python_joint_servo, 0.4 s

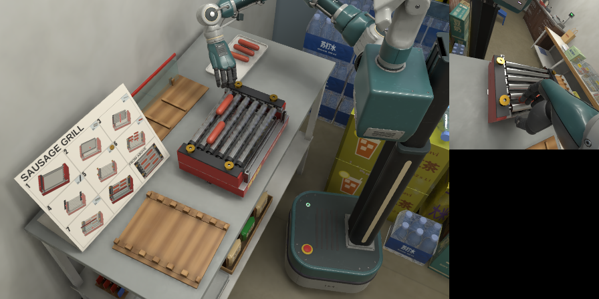R joints 106 44 -112 82 -40 82 87, 514 -147 160, -1 -1 -100, -54 84 -1, 33, tips 15 23 124, 21 70 126, 4 71 125, -13 72 122, -28 73 110. Torso joints 622. Base. Camera 382 955 1196, 8 -61 -79, -99 -13 1
arm.servo_j([1.843, 0.761, -1.956, 1.428, -0.704, 1.432, 1.511])
arm.gripper.move(0.033)
arm.move_thumb(0.015, 0.023, 0.124)
arm.move_index(0.021, 0.070, 0.126)
arm.move_middle(0.004, 0.071, 0.125)
arm.move_ring(-0.013, 0.072, 0.122)
arm.move_little(-0.028, 0.073, 0.110)
torso.move(0.622)
base.move(0.000, 0.000, 0.000)

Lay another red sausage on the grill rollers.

arm.servo_j([1.858, 1.039, -2.026, 1.454, -0.748, 1.332, 1.590])
arm.move_index(0.021, 0.070, 0.125)
arm.move_little(-0.027, 0.073, 0.110)
torso.move(0.623)
